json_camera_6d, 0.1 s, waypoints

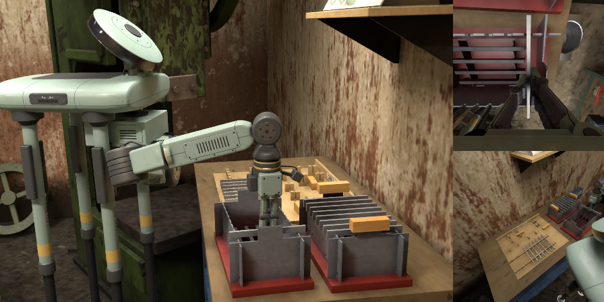R 100 185 1175, 3 97 26, 14 25 -96, 5. Base. Camera 630, -3 -97 -26
{"arm": {"position": [0.100, 0.185, 1.175], "rotation": [0.989, -0.064, 0.131, 0.143, 0.249, -0.958], "gripper": 0.005}, "base": [0.000, 0.000, 0.000]}

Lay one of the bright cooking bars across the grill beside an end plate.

{"arm": {"position": [0.100, 0.193, 1.177], "rotation": [0.988, -0.066, 0.139, 0.151, 0.248, -0.957], "gripper": 0.000}, "base": [0.000, 0.000, 0.000]}
